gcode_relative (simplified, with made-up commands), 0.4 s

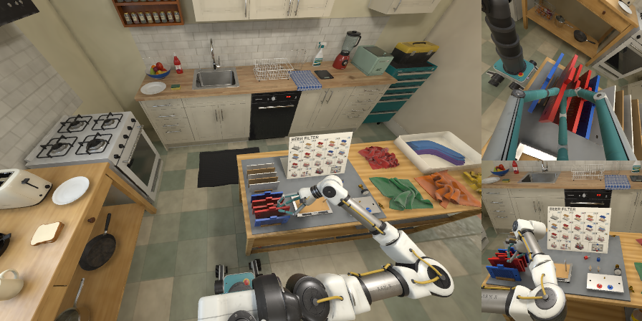R 387 -259 148, 1 67 -74, 100 0 1, 3, tips 0 -11 198, 4 6 197, -4 5 197. Base. Camera 91 -20 992, 60 -6 -79, -11 -99 -1

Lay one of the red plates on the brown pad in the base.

G91 G1 X-0.2 Y-10.1 Z68.0 A0.2 B-3.5 C-0.2 S48.0
M100 (index) 1.7 -0.7 1.0
M100 (middle) -0.5 -1.1 0.0
